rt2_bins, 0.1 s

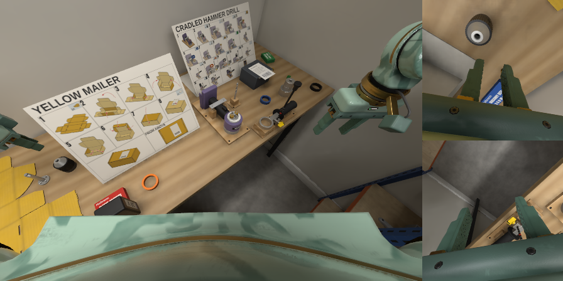R 346 -325 219, 0 1 -100, 0 100 1, 61. L 359 557 132, 13 -9 -99, 52 86 -2, 25. Base. Camera 115 -1 555, 51 -1 -86, -1 -100 0

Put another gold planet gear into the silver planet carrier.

0 128 128 128 128 128 128 113 142 131 116 129 129 132 197 128 128 128
